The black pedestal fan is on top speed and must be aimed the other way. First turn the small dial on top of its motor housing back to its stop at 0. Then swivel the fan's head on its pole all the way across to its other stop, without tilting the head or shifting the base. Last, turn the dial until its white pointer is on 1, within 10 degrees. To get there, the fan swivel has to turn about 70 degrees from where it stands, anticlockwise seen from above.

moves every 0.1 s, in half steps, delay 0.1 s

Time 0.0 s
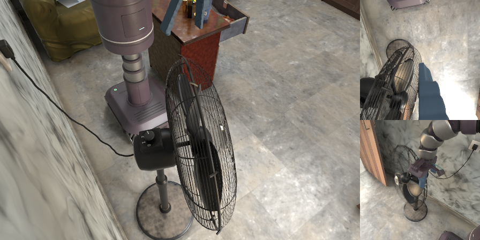C555 R515621429500600500584500555116e481512467

R499496502
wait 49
R489498495497512498493
R478498486494524494480
R465498476495538490500
R458498468493550487485
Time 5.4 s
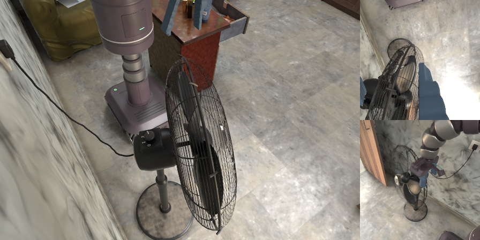C555 R513621427502600497588499547097e479511467

R453494458492562483500
R447496454491570481482
R442498449494576479500
R445498445496576476484
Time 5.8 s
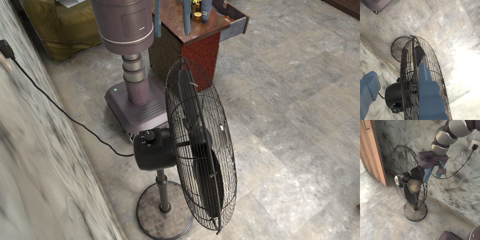C555 R503622418512599490599489503072e467509466

R444500445499574476500
R445500441501574475496
R446502437503574474500
R446506433508572476500
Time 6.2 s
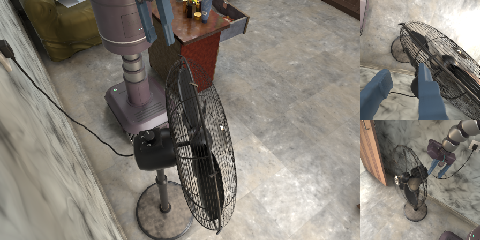C555 R491622405522596480581471449054e453510463

R448508428511572476500
R449512421512574476500
R452518411515572479500
R453524403517568481500
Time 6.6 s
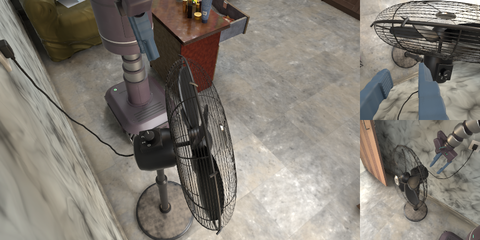C555 R479625388527593475534466412054e444515453

R463532394515562485500
R475534391510552487500
R488540396508536490500
R498542398504524494500
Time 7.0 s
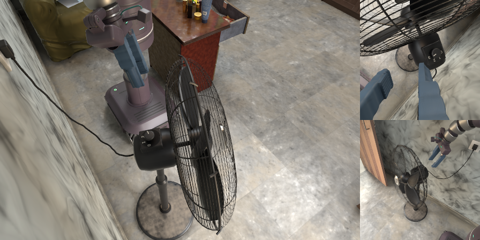C555 R470632365527593475486478403054e441527435

R509542408499516496500
R515538420498510498500
R517530439
R517520459496500499500
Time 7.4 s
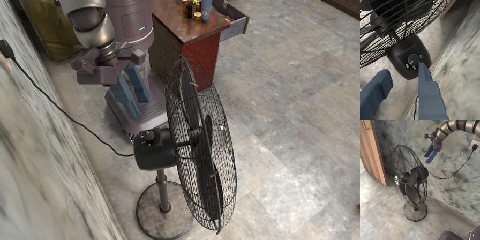C555 R471641345527593475472483406054e442545419

R511508479
R505502497
hold
hold
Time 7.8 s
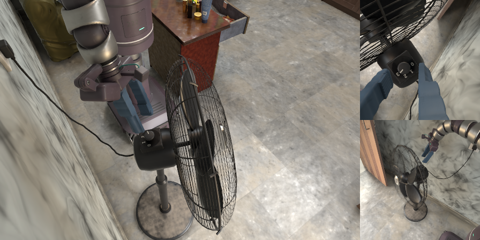C555 R473645338527593474472482406054e443552415

hold
hold
R503496503
R503494505
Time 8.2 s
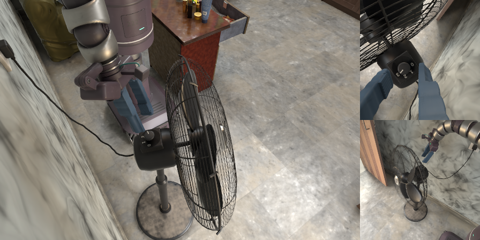C555 R473644338527593474472481406054e443552415

hold
hold
hold
hold
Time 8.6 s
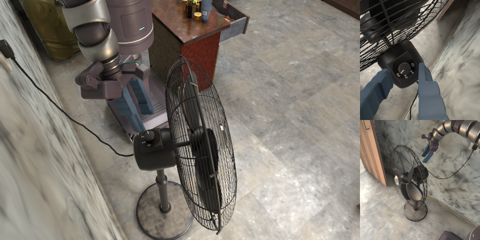C555 R473644339527593473472481406054e443551415

hold
hold
R503514503
R505532505502500501500
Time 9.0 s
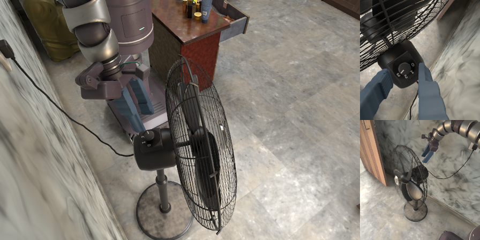C555 R473644339527593474472481406054e443551415

R508548506507498504500
R510554508510498506500
R510554506507498504500
R508550508507498504492
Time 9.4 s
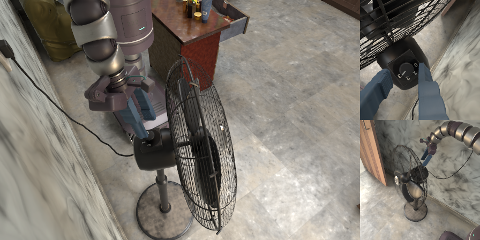C555 R475654339525594478473485405054e446560412

R506536507
R507528504500500500490
R504518509
R503510512498500500483
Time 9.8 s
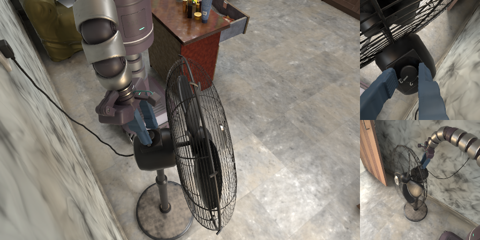C555 R476664341523596482474488404044e448569409

R502502510
R501500506500500500500
hold
R501500504500498500493
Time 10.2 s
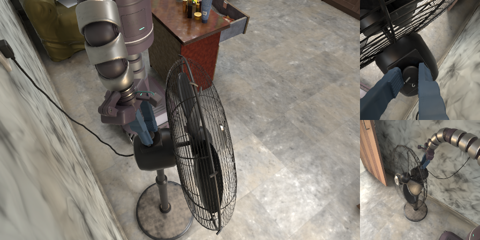C555 R476666342523596482474488404033e448568410

R503498503497484503500
R505498503495468505500
R507498503491452508500
R508498503487444509500e489520495
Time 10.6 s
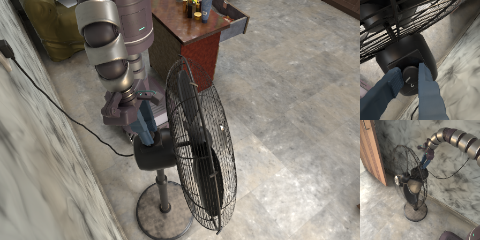C555 R477666341523596483486486402033e448569409

R508498504484440508500
R508498505485438506500
R509498506486438507504
R508498507486440508500
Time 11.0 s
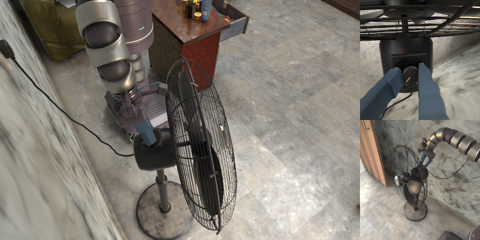C555 R479665342524596486531478407033e446574408

R507498508486440506500
R506498509488438507500
R505498510489438507500
R504498510488438508500
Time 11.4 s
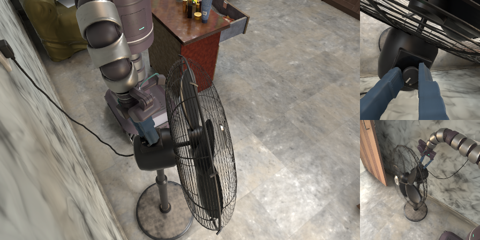C555 R481665343525596486570472434033e444578409

R504498509488438507500
R503498510488440507500
R502496510487438505500
R501496510487438506500e507478494
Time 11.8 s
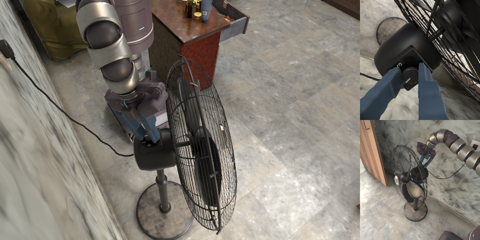C555 R482666345526596489593472475033e443586408

R500496510487438506500
R499494512486440509500
R495494512485440507500
R496494511485442505500
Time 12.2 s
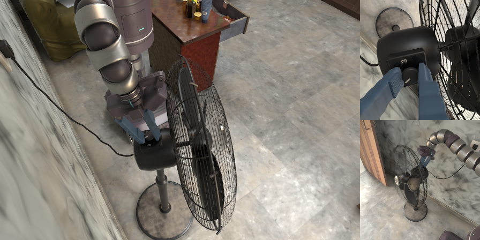C555 R482666347527596492594475522033e442587408

R495492509488456505500
R498492505491472505500
R497492505493478505500
R497492505492480505500e503446499
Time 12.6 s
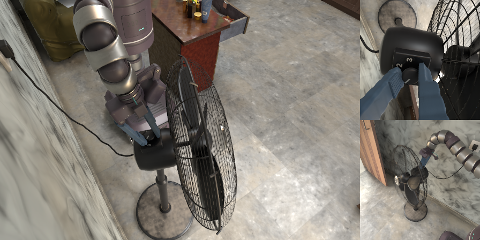C555 R482666348528596494581479554033e441591408

R497492505493482503500
R497490505492480504500
R495490506491472505500
R495490506489468504500
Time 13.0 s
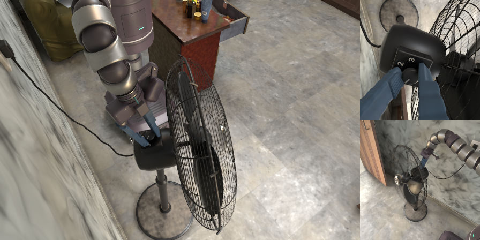C555 R481667349528596496572482567033e441587408

R496490504490480504500
Re506460503
Re504460505
Re503462503
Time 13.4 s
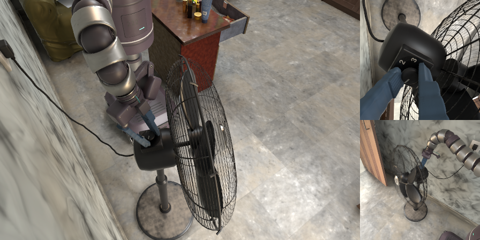C555 R481667349528596497561484578033e441589407

Re503460503
Re503460503
Re503460503
hold
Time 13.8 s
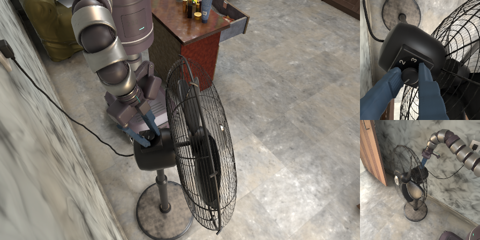C555 R481667349528596497561484578033e441589407

hold
R500496506500500500500
hold
hold
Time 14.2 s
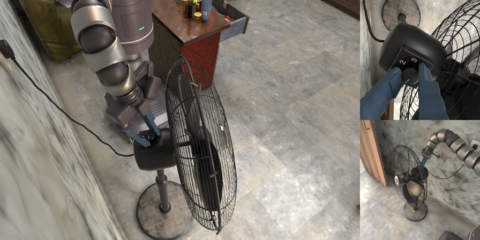C555 R481667349529596498560483578033e441587407

hold
R500496506500500500500
hold
R502496506
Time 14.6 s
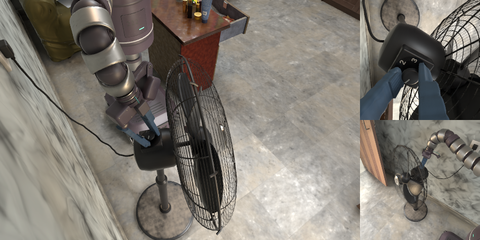C555 R481667349529596499560483578033e442588406

hold
R500496506500500500500
hold
hold
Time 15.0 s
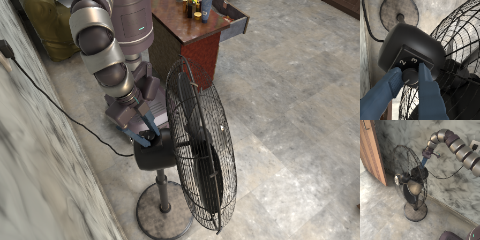C555 R481667349530595499559482578033e442588406

R501496504
R501496504498502501514
hold
hold
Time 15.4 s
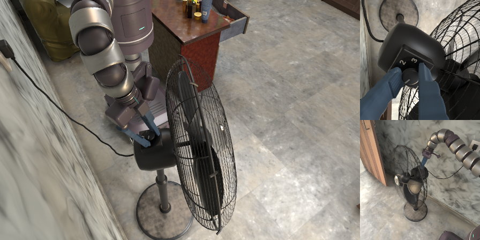C555 R481667349530595499560482578036e442588406

R498498504500500500500
R498498504500500500514
R498498504495496504500
R497494505490488506500e493500514
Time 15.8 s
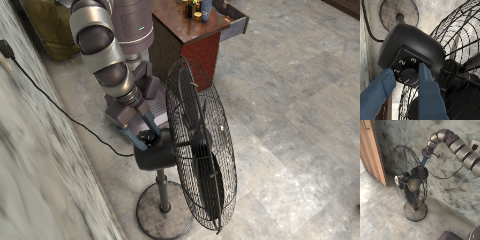C555 R481667349529596499560483578055e442588406

R498492507491482505500e496482508
R499490508494482502500
R500488507496482501500e497476499
R496488509496476500523
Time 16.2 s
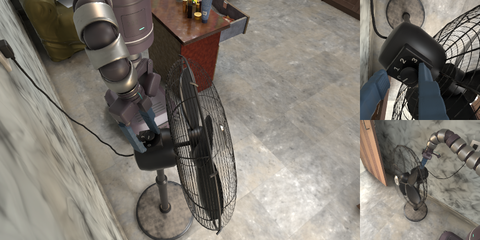C555 R481666350526596496551490585061e441586408

R493492516492456507500
R485498523489436514526
R479496525489430521500
R475500524492434530500
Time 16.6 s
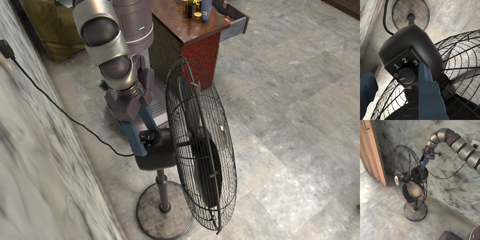C555 R479665353522598498521497598087e442585409

R481508519495452540500
R493516510494476544500
R499522506494490533500
R502520502497498518500
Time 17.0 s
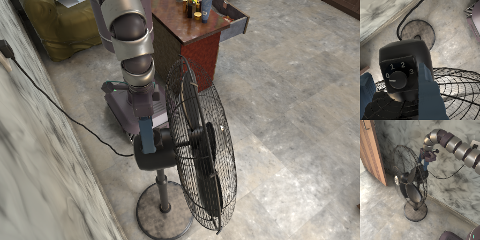C555 R475668356496600498484502599087e456579411

R501514504499500508500
R502502502
hold
hold
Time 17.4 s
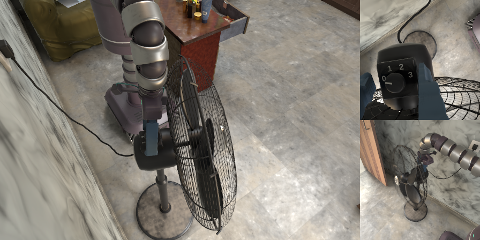C555 R475672356488599496483502598087e462581412

hold
hold
hold
hold
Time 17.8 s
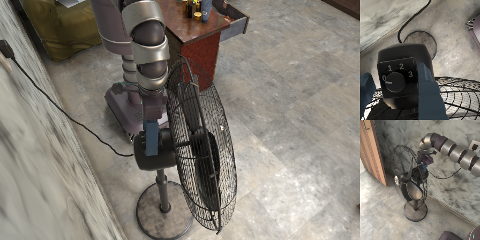C555 R475672356488599496483502598087e462581412

R500498498500500500491
R501498494500500500473
R503498494e511510494
Re511500498
